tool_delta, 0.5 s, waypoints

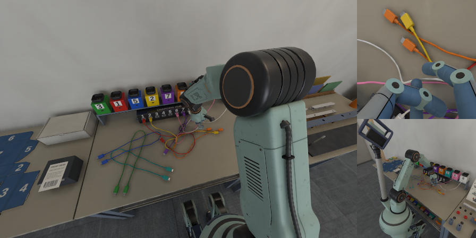R 148 567 463, 38 91 13, -87 40 -29, 26, tips 0 28 102, 15 9 147, -15 9 147. Base. Camera 644, 0 75 66, 100 0 0

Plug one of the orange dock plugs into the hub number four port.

R509493530501502503499t500500500i500500500m500500500 B500500500
